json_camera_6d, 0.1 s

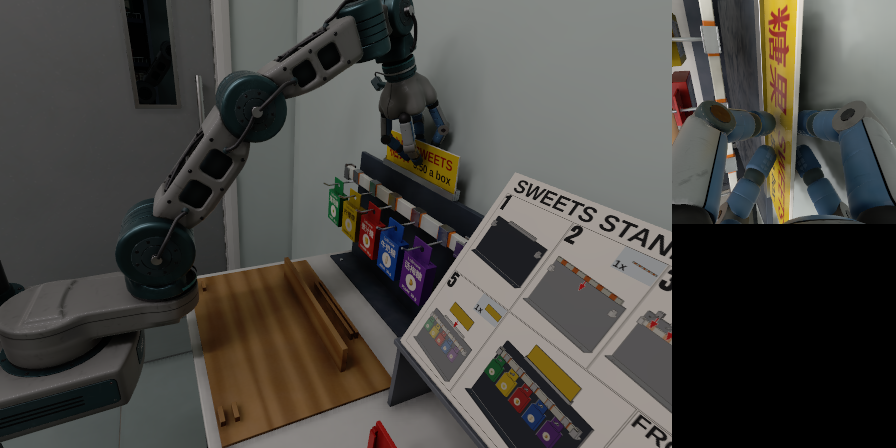R 171 -150 780, 32 76 56, 90 -7 -43, 28, tips 0 -24 157, 24 0 157, 0 24 158, -24 0 158. Base. Camera 1400, 7 -90 -43
{"arm": {"position": [0.171, -0.150, 0.780], "rotation": [0.292, -0.641, 0.709, 0.899, -0.068, -0.432], "gripper": 0.028, "thumb": [0.000, -0.024, 0.157], "index": [0.024, 0.000, 0.157], "middle": [0.000, 0.024, 0.158], "ring": [-0.024, 0.000, 0.158]}, "base": [0.000, 0.000, 0.000]}

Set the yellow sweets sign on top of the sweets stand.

{"arm": {"position": [0.174, -0.159, 0.777], "rotation": [0.289, -0.650, 0.702, 0.896, -0.075, -0.438], "gripper": 0.029, "thumb": [0.000, -0.023, 0.157], "index": [0.024, 0.000, 0.157], "middle": [0.000, 0.024, 0.158], "ring": [-0.024, 0.000, 0.158]}, "base": [0.000, 0.000, 0.000]}
